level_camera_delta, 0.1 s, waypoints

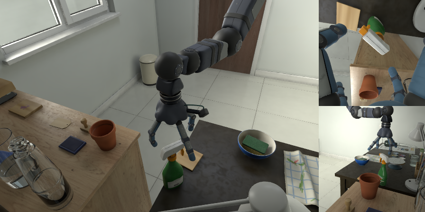R 6 483 455, 1 100 1, -90 1 -43, 117, tips 0 -67 146, 114 0 129, 0 66 147, -114 0 129. Base. Camera 745, -5 62 79, 100 8 0

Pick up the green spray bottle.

R496501499500500501501t500500501i500500500m500501499r500500500 B500500500
